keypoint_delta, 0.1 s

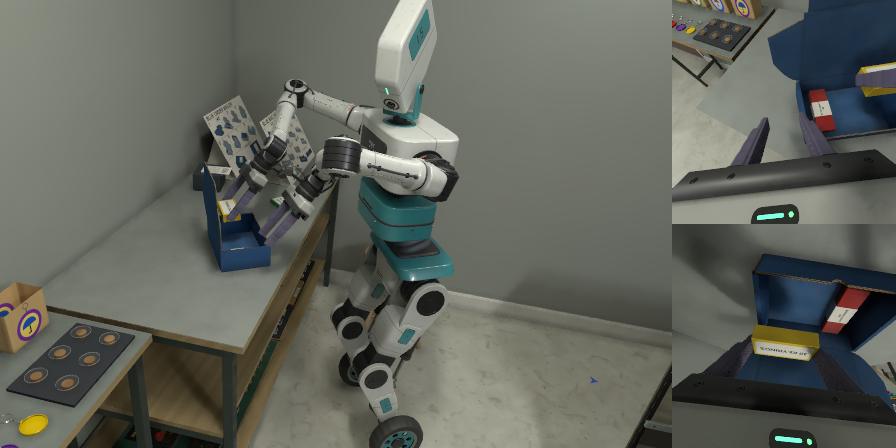R -287 739 1466, -55 81 -21, 37 1 -93, 104. L -138 730 1286, -59 77 -24, -37 -1 93, 55. Base. Camera 1663, 4 46 89, 100 -9 0

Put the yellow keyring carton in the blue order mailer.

R510512474491492489489490498 B500500500
